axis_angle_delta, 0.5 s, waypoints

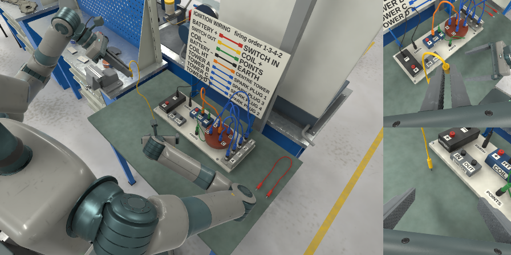R 512 10 117, 61 35 -71, 49 -87 0, 120. L 547 170 402, 29 -54 -79, -76 -63 15, 11. Base. Camera 31 -410 1005, 53 30 -80, 49 -87 1

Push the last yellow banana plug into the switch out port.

right position: -4.3 7.2 -4.3; rotation: -0.26 -0.35 0.90 0.4
left position: 1.1 0.9 0.0; rotation: 0.40 -0.54 -0.74 12.6; gripper: 0.0
base: 0.0 0.0 0.0
